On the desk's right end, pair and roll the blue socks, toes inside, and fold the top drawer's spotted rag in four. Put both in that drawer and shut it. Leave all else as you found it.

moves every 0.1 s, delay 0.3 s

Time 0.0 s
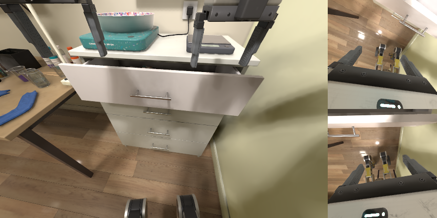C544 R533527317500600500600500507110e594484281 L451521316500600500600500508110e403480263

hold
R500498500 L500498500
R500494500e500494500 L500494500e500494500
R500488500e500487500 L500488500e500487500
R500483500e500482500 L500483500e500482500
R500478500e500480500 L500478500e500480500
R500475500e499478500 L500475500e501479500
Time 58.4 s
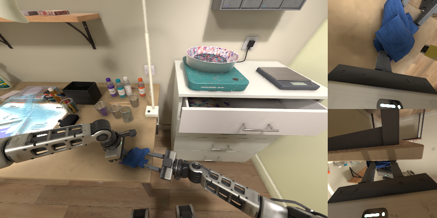C544 R478630302405514527474511404040e586598247 L455632306514599502515500401000e388559268

R491500502
R494501501
hold
hold
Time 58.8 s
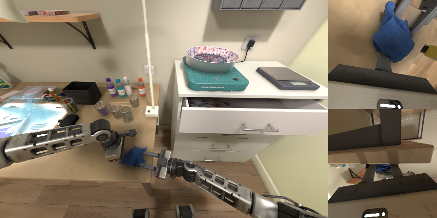C544 R473630302405514527474511404040e583599249 L455632306514599502515500401000e388559268

hold
R498499501500500500497
R496499501
R494500501
L500499500
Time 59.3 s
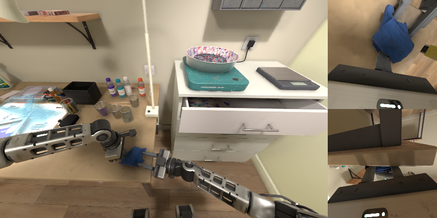C544 R473630303405514527474511404037e582599250 L455632307514599502515500401000e388559268

R504500499 L499493500
R514498497 L497484500500500500510
R526492496499501500500 L495474500500500501508
R534486496498501500500 L495464499500499501521
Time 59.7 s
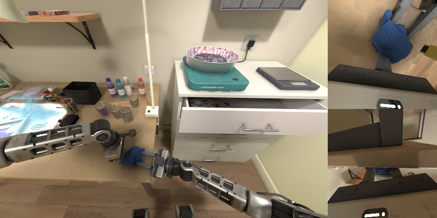C544 R472630303405514527474511404037e582600250 L455631306514599502515500401000e388558268

R538475497496502501500 L496455498499498503500
R538464500495503501500 L496449496499497505540
R538459501494503501500 L497447495499497506529
R537459501493502501500 L498448495498497506532e501477511
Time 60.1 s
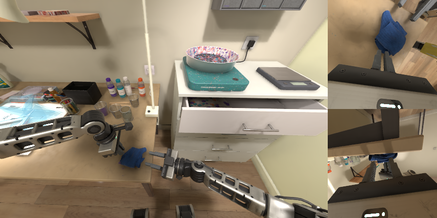C544 R488621301406515529472507404037e596593247 L452613306511599502518500402046e385552268

R533463501494502501500 L499453496498497505500
R528469501495502501500 L499460497499497504509
R520478500496502501500 L499471497499498503500
R513485501498501501500 L499481498499499502500
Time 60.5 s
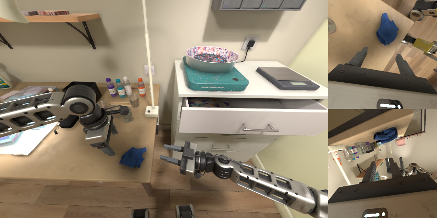C544 R502606302406517531468498405037e613577249 L452593304504600501522500402081e385543271

R507492501 L500490499
R502498500
hold
hold
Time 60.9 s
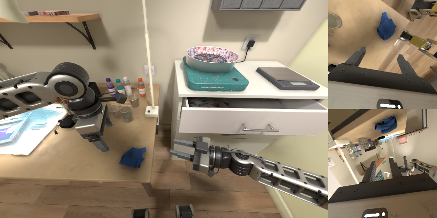C544 R509599302407518532467494406037e619570247 L451583303501600500524500403090e386539274

hold
B500500493
B500500479
B500500465
R501500500 B500500452
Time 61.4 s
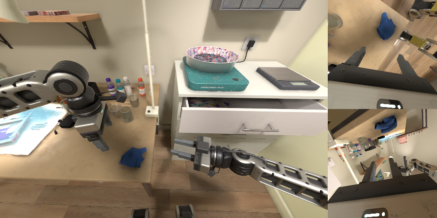C544 R509599302407517532467494406037e619570247 L451584303501600500524500403090e386539274

L501500501 B500500442
B500500434
R501500500500501500500 B500500430
B500500429
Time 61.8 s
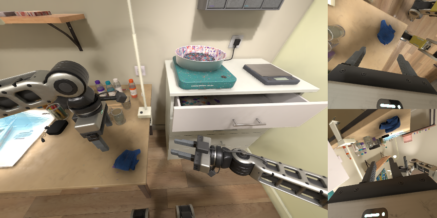C544 R509599302407517532467494406037e619570247 L452584303501600500524500403090e386539274

B500500431
B500500435
B500500442
R499500500 B500500453
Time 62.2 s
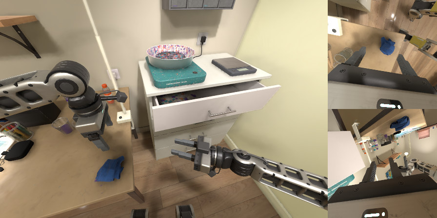C544 R509599302407517533466494406037e619570247 L452584303501600500524500403090e386539274

B500500466
L499500500 B500500480
L499500499
R499500500500499500500 L499500499
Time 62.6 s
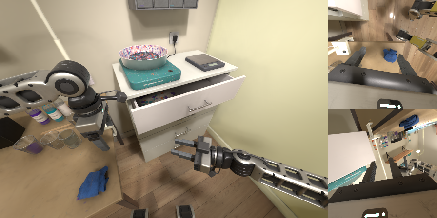C544 R509599302407517533466494406037e619570246 L452584303501600500524500403090e387539275

hold
hold
hold
R506497507495505502500
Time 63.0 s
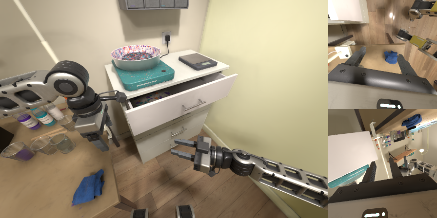C544 R509599302407517532467494406037e619570247 L451584303501600500524500403090e386539274

R512493515488512505500
R520488525479519510500
R528486535473527513500
R532489544470533516500
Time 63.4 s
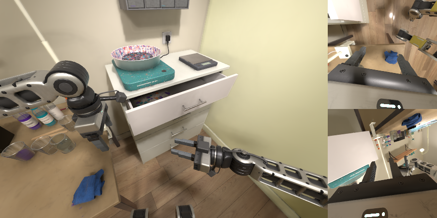C544 R511597305409517538459485410037e620569246 L451584303501600500524500403090e386539274

R534494550469538518500
R533502555470542518500
R531509558472544518500
R528516559475545517500
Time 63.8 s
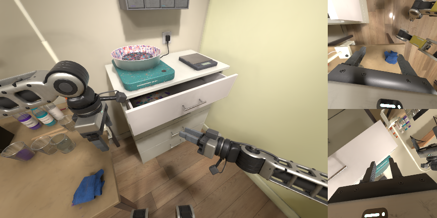C544 R525593324431522569434440454037e620568244 L451584303501600500524500403090e386539274

R525522559477545516500
R521526556480540514500
R516526551484534511500
R509522541490522506500
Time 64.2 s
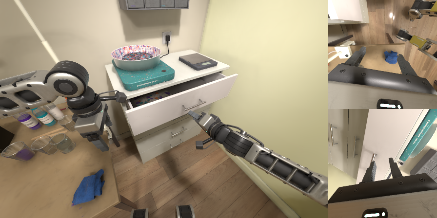C544 R536598346472539587443420517037e603586254 L451583303501600500524500403090e386539274

R503519531496509502500
R502515524499503500500
R500511519500501500463
R499507512
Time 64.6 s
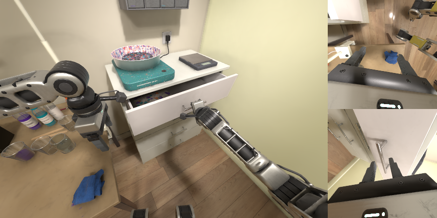C544 R542608366501556583470421553037e585593267 L451584303501600500524500403090e386539274

R500504505
hold
R501502502
hold
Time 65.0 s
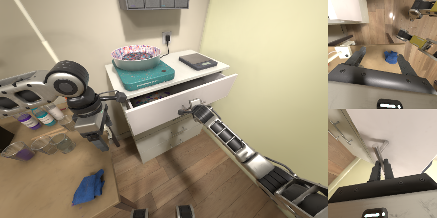C544 R542612373503556583471421554011e582593270 L451584303501600500524500403090e386539274

hold
R505502494
R510502485e511503484
R517502473e519503474
R521502464e526500467
R523503461e529497464
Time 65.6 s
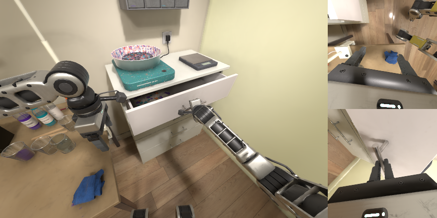C544 R544612369502556583471421554011e584593267 L451584303501600500524500403090e386539273

R523503462e528494464
R523503463e527491464
R523503462e527487463
R523503462e527484463
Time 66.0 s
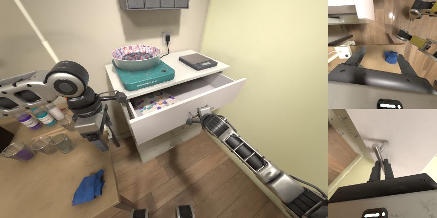C544 R552612354502556583471421554011e596592253 L451584303501600500524500403090e386539274

R523503462e525480464
R523503463e523477464
R522503464e521475466
R518503471499500498500e516478473
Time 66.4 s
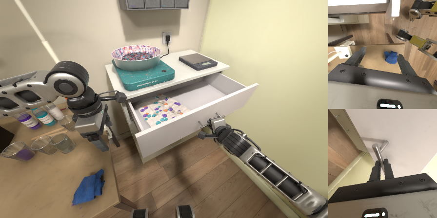C544 R563613335501555584471420553011e607585236 L451584303501600500524500403090e386539274

R514502480
R508502490
hold
hold
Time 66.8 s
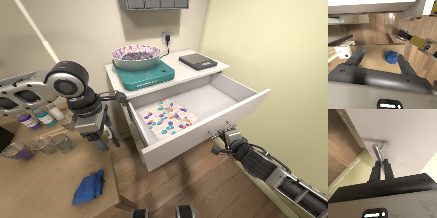C544 R569612325501555584471420553011e614576224 L451584303501600500524500403090e386539274

R502502499498500498523 L509497503500498500500
R503500497 L519493508500496499504
R505494491 L530488513501494499500
R506487487499500499500 L538485515501493498500
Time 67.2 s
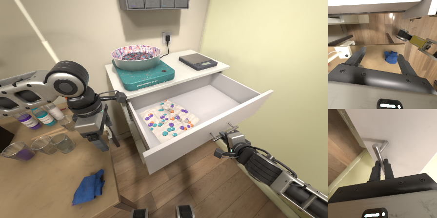C544 R569613324501555584471420553021e615575223 L453583304501600500525500403090e387539275

R510479488493498499500 L540484515501492498500
R513471491487496499500e531447519 L538486515501492498500
R512469496484495500500e526446522 L534487514501493498505
R510470501482495500500e517457524 L528489511501494499500
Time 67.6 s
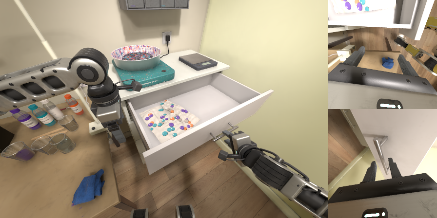C544 R573605319501561579469425558034e621565223 L470576311503600501536500407094e399537287

R508471504481494499500e511468525 L525490510501495499500
R508471505480494499504e508474526 L523492510500496498500
R508468508478494499500e506466536 L521492508500496498500
R507464512475493499500 L517493507501497499500
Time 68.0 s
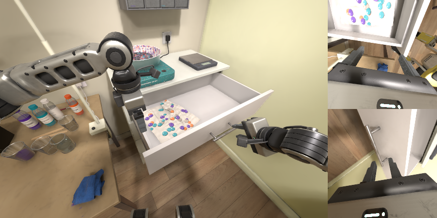C544 R578592319496580559462444574034e629546232 L483571316505600503544500410099e411535295

R502464516475493499519 L513495506501497499500
R486474525481496497500e482438561 L507498503
R472486533487498495520
R463495539490500493500
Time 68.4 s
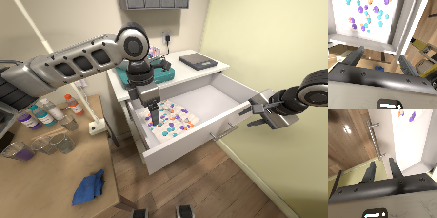C544 R580577326494596528453473584057e629526251 L489569318506600503549500413099e418533299

R460497544493501492516 L500500500
R459498543494501493500
R462498539494500494507
R471499531496500495500
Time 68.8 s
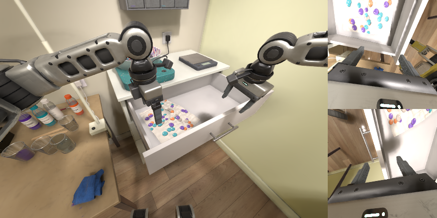C544 R564574344505599513452491587093e611505281 L490569318506600504549500413099e419533299

R480499522498500496500
R490499512499500498500
hold
hold
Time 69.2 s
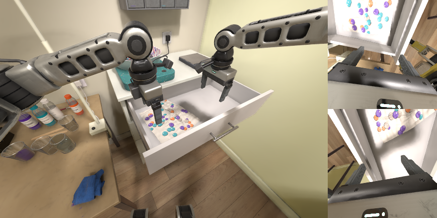C544 R552574356512599507451500587100e591502297 L490569319506600504549500413099e419533299

hold
hold
R506500494505500503500
R513500487511499508500
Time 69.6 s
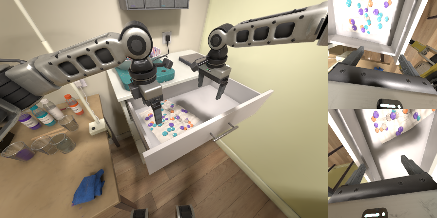C544 R552574356512599507451500587100e589502298 L490569319507600504549500413099e419533299

R522498479518499513500
R527498473522498517500e565510437
R524497472521498517500e558521434
R518497475517498514500 L500500500
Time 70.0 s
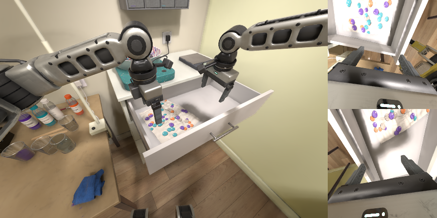C544 R559573349497596527452475584100e604502287 L490569319507600503549500413099e419533299

R517498479515498512500
R518498480515498513500
R517496483516498515500
R516495486516498517500e503574440
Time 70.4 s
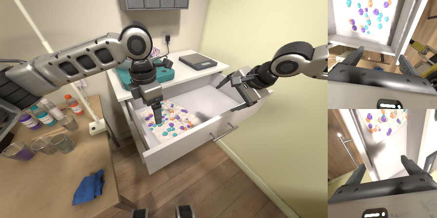C544 R568572339476582551459443571100e626517259 L490569319507600503549500413099e419533299

R517494488516497518500e491566444
R515492497515496521500e484557460
R508488516514493528500e484546490
R501487528511490529493e489532516
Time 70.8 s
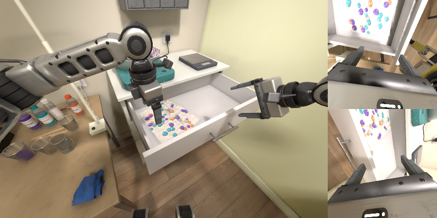C544 R575569333454558567475419553100e629548233 L490569319507600504549500413099e419533299

R495493526504492516500e499507526
R489500519497495503500
R486504515494496497500
R486506515494496496500
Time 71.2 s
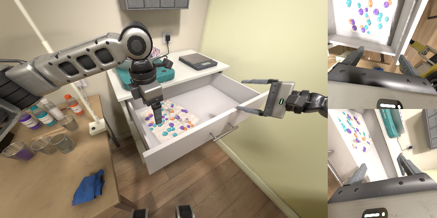C544 R575565342432532566497409541093e624561236 L490569318506600504549500413099e419533299

R488506515494496496494e502485527 L500500500500500500494
R487508513492497493500e497496528 L501502501499499501500
R484511509489497488500e493504530 L503505502499498502500
R483513508488498485500e488511534 L504506503498498503500e507497503
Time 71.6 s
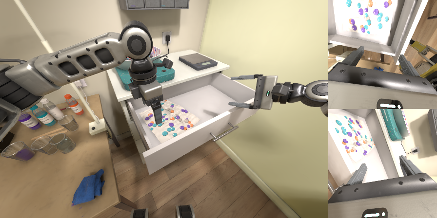C544 R568568350430543558489414550087e627552248 L490569319506600504549500413099e419533299

R484513508489498484500e482516537 L503506503498498503500e507494502
R481514509487497481493e473519546 L505510505498496503487e510496503
R474519512482497474500e457518564 L510521508496492506500
R469524515477496468494e444505575 L513532511494490509492
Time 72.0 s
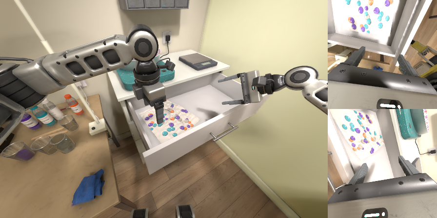C544 R561573353439564547471427562087e621557262 L491571320502600501551500414093e422531300

R467525516475496465500 L514540511494491508500
R470528513478496467497 L512545509496494506500
R478538509484496475500 L508547506499497503500
R487548505489498485500 L506546504
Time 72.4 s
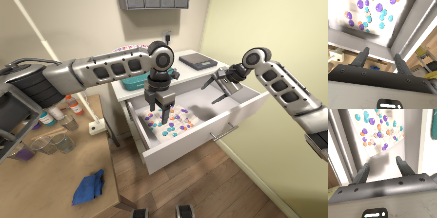C544 R547584360480597514440477577071e598558292 L497586324491599492563499422072e433535302

R494552502495499493500 L506544502
R498548500 L505538502e507516497
R500536500 L503528502e505510498
R500523500 L502518501
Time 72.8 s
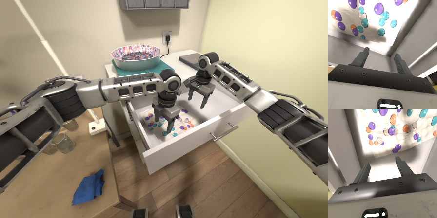C544 R542602361500600500436500577071e581559302 L499604326489599491564500423072e439545302

R500511500 L501509500
hold
hold
R500500500
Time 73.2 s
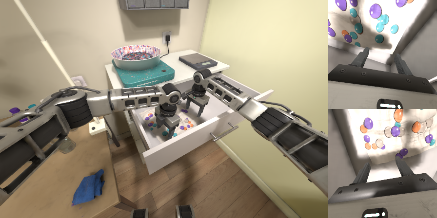C544 R542613361500600500435500576071e580563300 L500613326489599492564500423072e441549301

R500503500500500500495 L500502500499500500494
R501510499 L501509499
R502517498500500500490 L502517498500500500493
R502521497 L502522497
R502522497500500500495 L502523497500500500495
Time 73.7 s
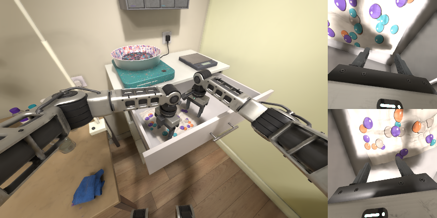C544 R542614362500600500435500576066e580564300 L500614326489599491564500423066e442550301

R502522497 L502521497
R502517498500500500473 L502517498500500500473
R500509498 L502509500
R499505498500500500490 L501505501500500500490
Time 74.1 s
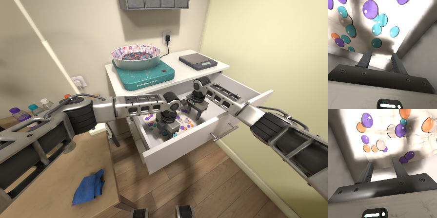C544 R543624360500600500435500576053e580567298 L501624325489599491564500423054e444555300

R498504498499500500490 L501505502500500500490
R498504498499500500492 L500505502500499500491
R499504498500500500492 L500504501500499501491
R500504499500500500495 L499504501500500501495
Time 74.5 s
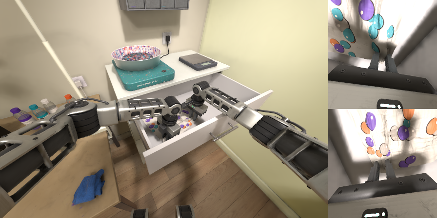C544 R543626360500600500436500576017e580568298 L502626325490599491564500423017e445556300

hold
hold
R501504500499500500527
R502505501499500500540
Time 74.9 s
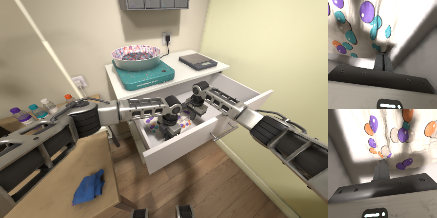C544 R542626360500600501435499576000e580568298 L503626326490599491564500423002e445556300

R502505502500500500540
R503506501500501500492
R502506499
R500506499499500500490
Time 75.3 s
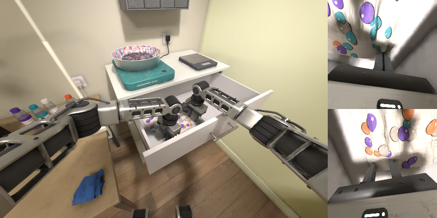C544 R543626360500600501435499576044e580568298 L503626326490599491564500423002e445556300

R499505498499500500490
R498505498500500500491
R499505499500500500492
R500505499499500500495
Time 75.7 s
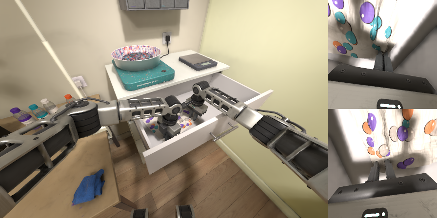C544 R543626360500600500436500577006e580568298 L503626326490599491564500423002e445556300

hold
hold
hold
hold
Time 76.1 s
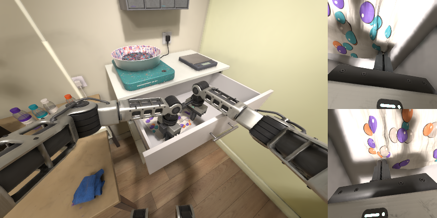C544 R542626360500600500436500577001e580568298 L503626326490599491564500423002e445556300

hold
R500502500501500499510
R500498500502500498532
R498493503503500496500
R495489507504500495523
